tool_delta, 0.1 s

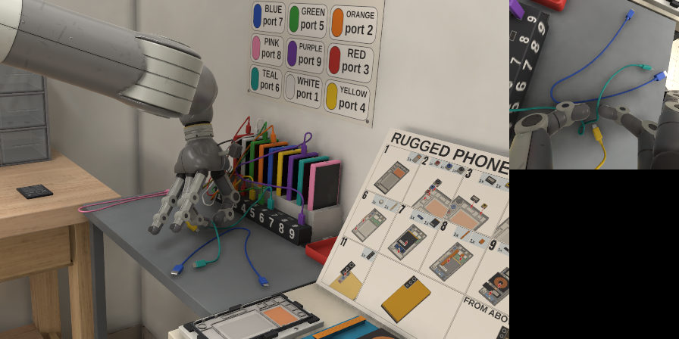R -68 446 1086, 19 92 -34, -66 -14 -74, 12, tips 0 -19 158, 30 122 160, 0 17 160, -30 124 158. Base. Camera 473, 1 29 96, 100 -4 0

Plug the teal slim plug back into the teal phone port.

R505502488502497493499t500500500i500503497m500499500r500501499 B500500500
